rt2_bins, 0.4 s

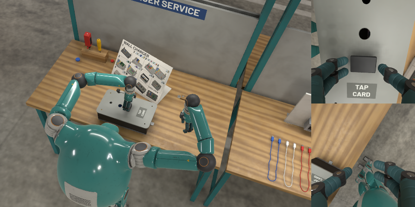R 293 -396 320, 0 1 -100, -83 -56 -1, 40, tips 0 -29 145, 12 27 146, -12 28 147. L 430 -15 138, 0 3 -100, 100 -1 0, 55, tips 0 37 146, 12 -35 147, -12 -35 146. Base. Camera -616 -405 1737, 57 12 -81, 31 -95 8

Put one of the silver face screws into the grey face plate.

0 128 128 128 128 128 128 174 128 128 128 128 128 128 128 128 128 128 128 138 128 128 128 144 128 128 128 128 128 128 128 128 128 128 128 128
